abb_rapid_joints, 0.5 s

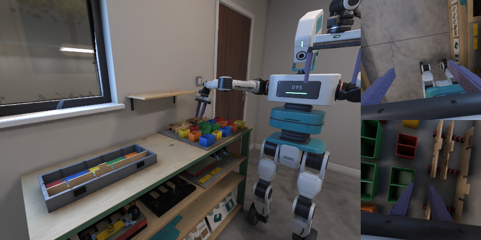R joints 97 16 91 110 -80 -89 -129, 249 -626 112, 26 -11 -96, 1 -99 12, 36. L joints 152 23 -124 79 -36 100 -136, 414 150 413, 0 0 -100, 0 -100 0, 128. Torso joints 385. Base. Camera 1285 224 443, -67 -69 -26, -71 70 -2
T_ROB_R: MoveAbsJ [97.4,15.7,91.1,110.5,-79.7,-88.6,-128.5], vmax, fine, tool0;
T_ROB_R: g_MoveTo 36.3;
T_ROB_L: MoveAbsJ [152.2,22.7,-123.6,79.4,-35.8,100.1,-135.9], vmax, fine, tool0;
T_ROB_L: g_MoveTo 128.0;
Set_torso [384.8];
Set_base [0.0,0.0,0.0];

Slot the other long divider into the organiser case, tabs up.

T_ROB_R: MoveAbsJ [95.4,33.7,91.8,82.1,-78.0,-85.8,-118.9], vmax, fine, tool0;
T_ROB_L: MoveAbsJ [152.2,22.9,-123.7,79.9,-35.9,99.7,-135.8], vmax, fine, tool0;
Set_torso [387.4];
Set_base [0.2,0.0,0.0];
